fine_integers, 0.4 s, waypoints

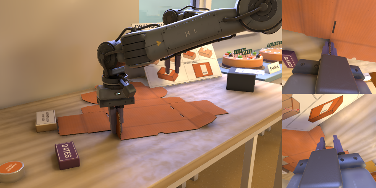R 484 -188 867, 0 0 -100, -91 -41 0, 30. L 576 263 798, 0 0 -100, -84 -54 0, 7. Base. Camera 326 965 1133, 23 -92 -30, -97 -24 0
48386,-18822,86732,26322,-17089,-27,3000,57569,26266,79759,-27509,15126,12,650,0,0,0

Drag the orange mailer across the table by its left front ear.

48312,-18898,86724,26244,-17193,-9,3000,51822,25090,79680,-28225,13715,-11,1,0,-4,4
